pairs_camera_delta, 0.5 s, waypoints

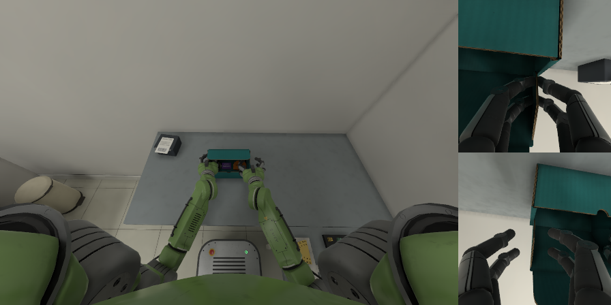R 103 55 767, -3 -44 90, -99 15 5, 53, tips 19 -39 146, 18 30 147, -18 31 147, -18 -35 146. L -104 29 812, -6 -47 88, -99 11 -1, 0, tips 18 8 146, 18 -4 145, -18 -7 146, -18 6 145. Base. Head 0 55. Camera 799, 0 -57 -82

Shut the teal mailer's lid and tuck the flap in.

R: position x=-26 y=+7 z=-103 rotation rx=-18.3 ry=+5.5 rz=-30.0 grip=+27 thumb thumb_x=+0 thumb_y=-10 thumb_z=+1 index index_x=+0 index_y=+18 index_z=+0 middle middle_x=+0 middle_y=+17 middle_z=+0 ring ring_x=+0 ring_y=-14 ring_z=+1 | L: position x=+0 y=+1 z=+0 rotation rx=+0.1 ry=-0.1 rz=-0.1 thumb thumb_x=+0 thumb_y=-29 thumb_z=-18 index index_x=+0 index_y=+36 index_z=-27 middle middle_x=+0 middle_y=+38 middle_z=-28 ring ring_x=+0 ring_y=-37 ring_z=-28 | base forward=+0 left=+0 turn_left=+0.0
